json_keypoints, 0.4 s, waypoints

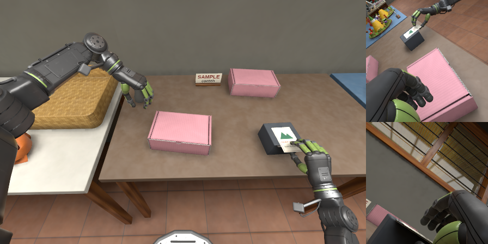R 419 -403 81, 90 7 -43, 42 3 90, 25, tips 15 27 125, 21 67 125, 4 67 125, -12 67 122, -27 69 109. L 544 161 183, -13 -4 -99, 12 99 -6, 31, tips 15 -24 124, 21 -70 125, 4 -70 125, -12 -70 122, -27 -73 109. Base. Head 0 49. Camera 100 0 592, 66 0 -75, 0 -100 0
{"right": {"points": [310.3, -411.1, 132.2, 409.0, -403.7, 60.7, 428.2, -402.2, 101.6], "thumb": [15.2, 27.0, 124.6], "index": [21.0, 67.0, 125.1], "middle": [4.0, 67.2, 125.3], "ring": [-12.3, 67.2, 121.6], "little": [-27.4, 69.4, 109.4]}, "left": {"points": [559.9, 166.7, 301.7, 547.6, 186.7, 181.2, 541.2, 136.0, 184.3], "thumb": [14.7, -23.6, 124.5], "index": [21.1, -69.6, 125.1], "middle": [3.9, -70.0, 125.0], "ring": [-12.4, -70.1, 121.8], "little": [-27.2, -72.8, 109.5]}, "base": [0.0, 0.0, 0.000], "head": [0.002, 0.850]}

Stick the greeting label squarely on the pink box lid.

{"right": {"points": [310.2, -411.0, 132.3, 412.1, -403.3, 67.5, 424.9, -402.3, 94.8], "thumb": [15.2, 36.0, 124.7], "index": [21.0, 60.2, 125.2], "middle": [4.0, 58.6, 125.4], "ring": [-12.3, 58.6, 121.6], "little": [-27.4, 60.8, 109.4]}, "left": {"points": [560.0, 166.7, 301.5, 547.7, 186.8, 181.1, 541.2, 135.8, 184.2], "thumb": [14.5, -23.3, 124.8], "index": [21.1, -69.6, 125.5], "middle": [3.9, -70.8, 124.8], "ring": [-12.5, -70.1, 121.8], "little": [-27.2, -73.4, 109.5]}}
